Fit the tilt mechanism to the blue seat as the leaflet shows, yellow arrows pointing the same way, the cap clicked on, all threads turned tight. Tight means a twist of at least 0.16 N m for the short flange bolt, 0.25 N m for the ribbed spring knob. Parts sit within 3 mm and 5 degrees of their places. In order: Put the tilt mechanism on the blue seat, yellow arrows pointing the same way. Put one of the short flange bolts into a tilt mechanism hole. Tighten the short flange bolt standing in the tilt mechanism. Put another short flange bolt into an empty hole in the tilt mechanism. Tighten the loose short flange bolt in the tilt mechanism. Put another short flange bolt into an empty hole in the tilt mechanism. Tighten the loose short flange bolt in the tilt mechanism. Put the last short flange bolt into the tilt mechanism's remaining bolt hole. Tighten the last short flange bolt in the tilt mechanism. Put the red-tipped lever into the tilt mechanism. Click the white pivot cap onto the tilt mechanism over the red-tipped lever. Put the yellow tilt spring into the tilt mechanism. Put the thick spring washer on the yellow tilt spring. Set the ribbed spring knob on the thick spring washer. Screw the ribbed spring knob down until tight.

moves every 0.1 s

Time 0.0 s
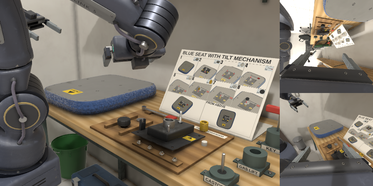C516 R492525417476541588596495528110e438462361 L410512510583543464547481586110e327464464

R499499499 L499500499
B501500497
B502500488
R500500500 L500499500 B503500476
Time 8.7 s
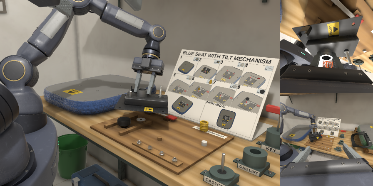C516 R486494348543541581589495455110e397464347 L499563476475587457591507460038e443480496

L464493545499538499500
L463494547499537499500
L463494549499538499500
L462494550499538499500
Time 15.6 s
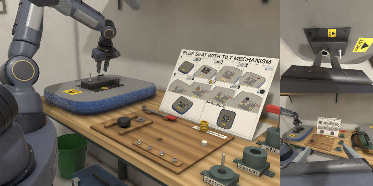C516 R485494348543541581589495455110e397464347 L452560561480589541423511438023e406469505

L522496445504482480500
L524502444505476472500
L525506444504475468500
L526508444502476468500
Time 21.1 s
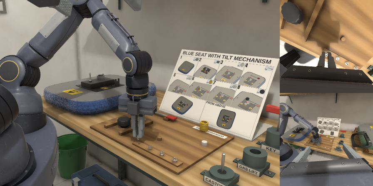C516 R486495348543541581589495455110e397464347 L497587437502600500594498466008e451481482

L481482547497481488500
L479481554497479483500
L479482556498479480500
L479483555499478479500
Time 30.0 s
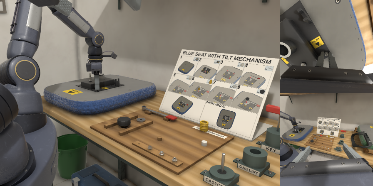C516 R485494348543541581589495455110e397464347 L448578544500600500522500402014e402469505

L500499500499446500500
L500500500499446500500
L500500500500446500500e501500499
L499499499500446500500
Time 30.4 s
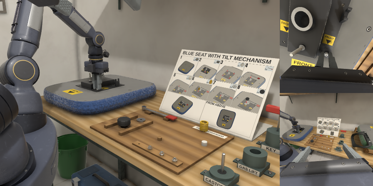C516 R485494348543541581589495455110e397464347 L448578544500600499586500449014e404469504

L499499499500446500500
L500500500500446500500
L500500500500446500500
L499499500500447500500
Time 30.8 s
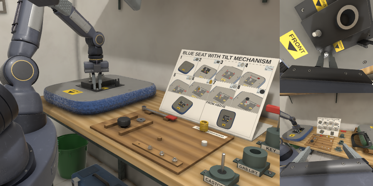C516 R485494348543541581589495455110e397464347 L448578544500600500593500537014e405468503

L499499500500446500500
L499500500500445500500
L500500499500446500500
L500499499500447500500
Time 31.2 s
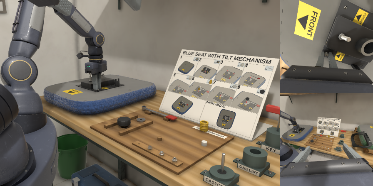C516 R485494348543541581589495455110e397464347 L448578544500600500537500593014e407468502

L499499500500446500500
L499500500500445500486
L500500500500446500500
L500499500500450500500
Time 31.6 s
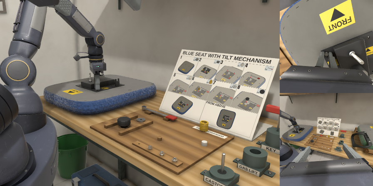C516 R485494348543541581589495455110e397464347 L448578544500600500458500591014e410467500

L499499500500468500500
L499500499500493500500
L499500499500521500500
L499500499500543500500
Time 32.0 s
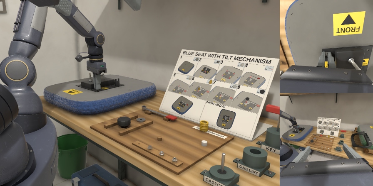C516 R485494348543541581589495455110e397464347 L448578544500600500446500584008e411467499

L499500499500552500500
L499500499500554500500
L499500499500555500500
L499500500500555500500
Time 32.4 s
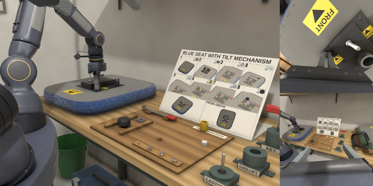C516 R485494348543541581589495455110e397464347 L448578544500600500521500598008e408467501

L499500500500555500500
L499500500500554500500
L499500500500554500500
L499500500500555500500
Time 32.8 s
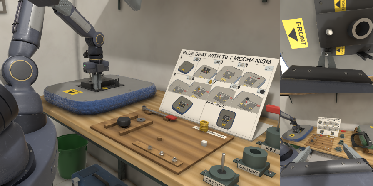C516 R485494348543541581589495455110e397464347 L448578544500600500586500550008e406468502

L499500500500554500500
L499500500500555500500
L499500500500555500500
L500500500501553500500
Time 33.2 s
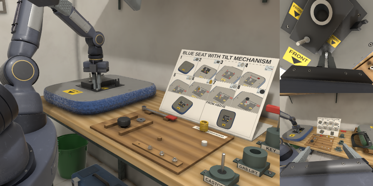C516 R485494348543541581589495455110e397464347 L448578544500600499598500482008e404468504

L500500500501554500500
L500500500500554500500e494502505
L500500500500554500500
L500500500500555500500
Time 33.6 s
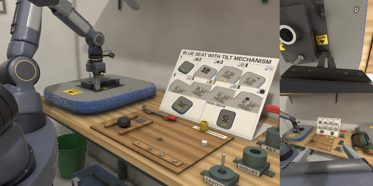C516 R485494348543541581589495455110e397464347 L448578544500600500546500411008e402469505

L500500500500555500500
L500500500500554500500
L500500500500554499500
L500500500500554499500
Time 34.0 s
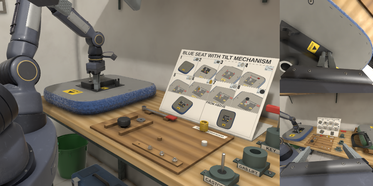C516 R485494348543541581589495455110e397464347 L448578544500600500476500403008e401470507

L500500499500554500500
L500500499500555500500
L500500499500555500500
L500500499500555500500
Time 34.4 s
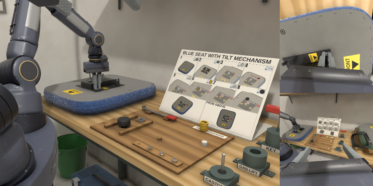C516 R485494348543541581589495455110e397464347 L448578544500600500409500459008e400470508

L500500500500554500500
L500500500500551500510
L500500500500533500506
hold
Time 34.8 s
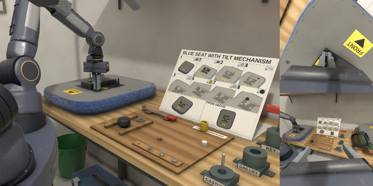C516 R485494348543541581589495455110e397464347 L448578544500600500403500526013e399471509

hold
hold
hold
hold
hold
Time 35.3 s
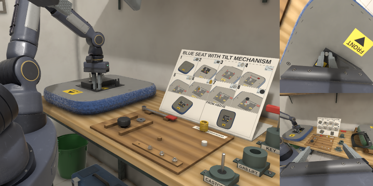C516 R485494348543541581589495455110e397464347 L448578544500600500404500527014e399471509

hold
L499499499500478500500
L499499499500455500500
L500500500500447500500
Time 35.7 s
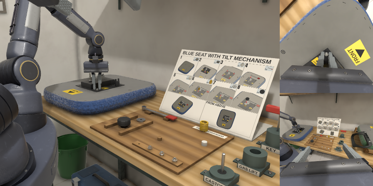C516 R485494348543541581589495455110e397464347 L448578544500600500401500484014e399470508

L500500500500447500500
L499500500500446500500
L499499500500446500500
L500499500500446500500
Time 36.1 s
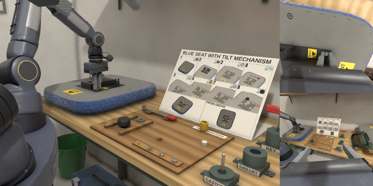C516 R485494348543541581589495455110e397464347 L448578544500600500443500418014e401470507

L500499500500446500500
L499500499500445500500
L499500499500446500500
L500499500500447500500
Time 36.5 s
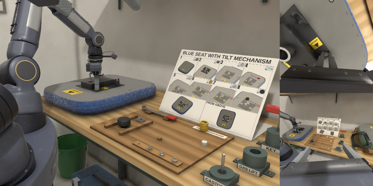C516 R485494348543541581589495455110e397464347 L448578544500600500520500402014e402469505

L500499500500446500500
L500500500500445500500e502500500
L499500499500446500500
L499500500500445500500
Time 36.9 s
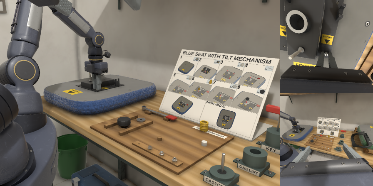C516 R485494348543541581589495455110e397464347 L448578544500600500585500448014e403469505

L500499500500445500500
L500499500500445500500
L499499500500446500500
L499500500500446500500
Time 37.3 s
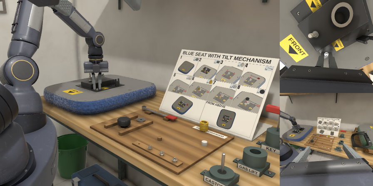C516 R485494348543541581589495455110e397464347 L448578544500600500596500527014e405468503

L500500499500446500500
L500499499500445500500
L499499500500445500500
L499499500500446500500
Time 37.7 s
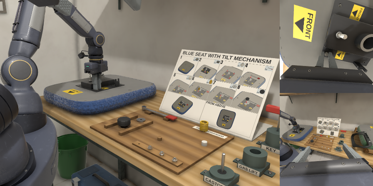C516 R485494348543541581589495455110e397464347 L448578544500600500546500589014e407468502

L500500500500445500500
L500500499500446500500
L499500500500445500486
L499499500500446500500e502500497
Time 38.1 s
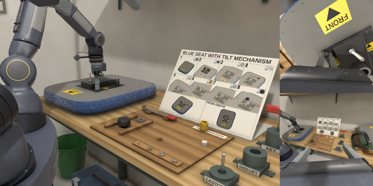C516 R485494348543541581589495455110e397464347 L448578544500600499478501598014e410467500

L499499500500449500500
L500499499500468500500
L499500500501492500500
L500500500500521500500
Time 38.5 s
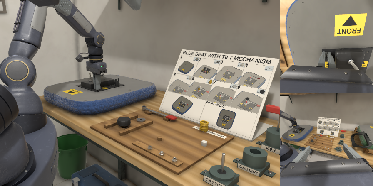C516 R485494348543541581589495455110e397464347 L448578544500600500439500579008e410467499

L499500500500543500500
L499500500500553500500
L499500500500555500500
L500500500500555500500
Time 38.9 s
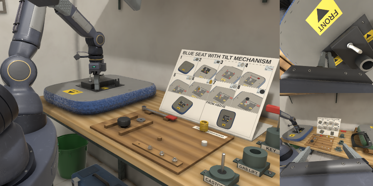C516 R485494348543541581589495455110e397464347 L448578544500600500502500600007e408468501

L500500500500554500500
L500500500500555499500
L500500500500555500500
L500500500500554500500
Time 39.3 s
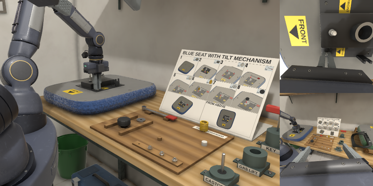C516 R485494348543541581589495455110e397464347 L448578544500600500575500566007e406468502

L499500500500553500500
L500500500500555500500
L500500500500554500500
L500500500500554500500
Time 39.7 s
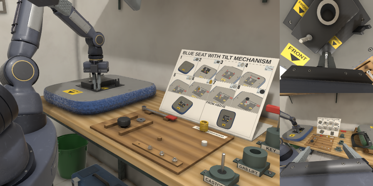C516 R485494348543541581589495455110e397464347 L448578544500600500599500483007e405469504

L500500500500555500500
L500500500500555500500
L500500500500554500500
L500500500500554500500
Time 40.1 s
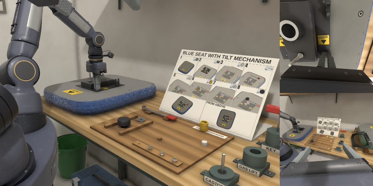C516 R485494348543541581589495455110e397464347 L448578544500600500555500417007e403469505

L500500500500555500500
L500500500500555500500
L500500500500554500500
L500500500500553500500
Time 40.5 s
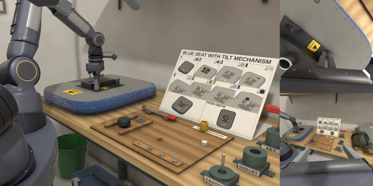C516 R485494348543541581589495455110e397464347 L448578544500600500476500403007e402470506

L500500500500555500500
L500500500500554500500
L500500500500554499500
L500500500500555499500
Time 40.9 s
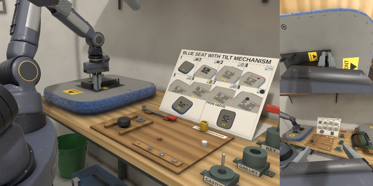C516 R485494348543541581589495455110e397464347 L448578544500600500419500441007e400470507

L500500499500555500500
L500500499500555500500e494502505
L500500499500551500510
L500500500500532500507
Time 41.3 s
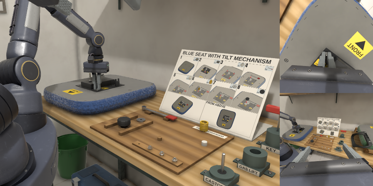C516 R485494348543541581589495455110e397464347 L448578544500600500403500523007e398471509

L500500500500512499500
hold
L499499499
hold
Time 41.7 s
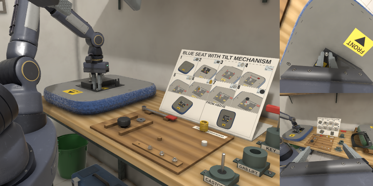C516 R485494348543541581589495455110e397464347 L448578544500600500404500527014e398471509

hold
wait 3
L500499500500477500500
L500499500500455500500
L499499500500447500500
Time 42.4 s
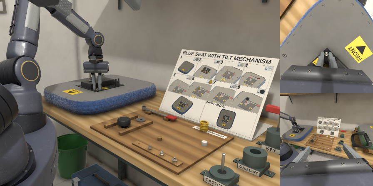C516 R485494348543541581589495455110e397464347 L448578544500600500400500504014e399471508

L499500500500446500500
L499500500500445500500
L500500499499446500500
L500499499499446500500
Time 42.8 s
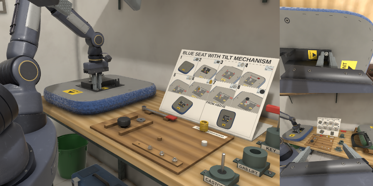C516 R485494348543541581589495455110e397464347 L448578544501600500436500424014e400470507

L499499500500446501500
L499500500500446501500
L500500499500445500500
L500500499500445500500
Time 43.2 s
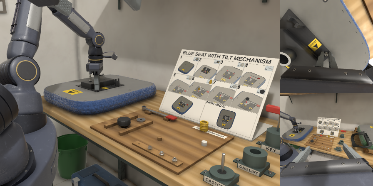C516 R485494348543541581589495455110e397464347 L448578544500600500511500401014e402469506

L499499500500445500500
L499499500500445500500
L500499500500446500500
L500500500500446500500
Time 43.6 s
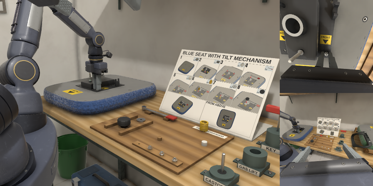C516 R485494348543541581589495455110e397464347 L448578544500600500573500432014e404469505

L500500500500445500500
L499499499500445500500
L499499499500446500500
L499500500500446500500
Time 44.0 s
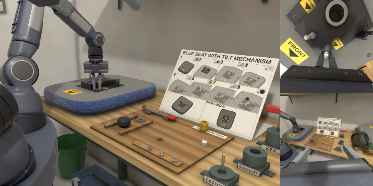C516 R485494348543541581589495455110e397464347 L448578544500600500599500517014e406468503

L500500500500446500500e502500499
L500499500500446500500
L499499500500445500500
L500499499500445500500
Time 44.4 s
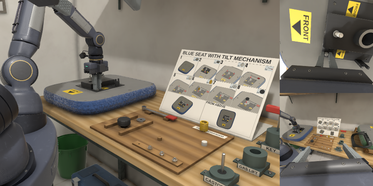C516 R485494348543541581589495455110e397464347 L448578544500600499555500583014e407468502

L500500499500446500500
L499500500500446500500
L499500500500445500486
L500499500500445500500
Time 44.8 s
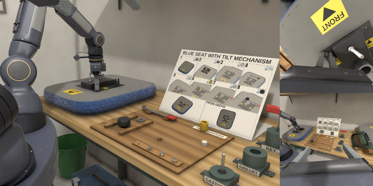C516 R485494348543541581589495455110e397464347 L448578544500600500488501599014e409468501

L499499499500449501500
L499499499500468500500
L499499499500492500500
L499499499500521500500
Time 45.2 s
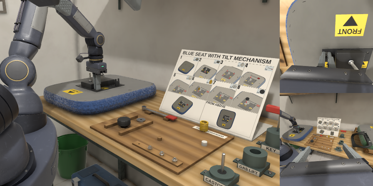C516 R485494348543541581589495455110e397464347 L448578544500600500435500576007e411467499

L499499499500544500500
L499499499500552500500
L499499499500555500500
L499499500500554500500
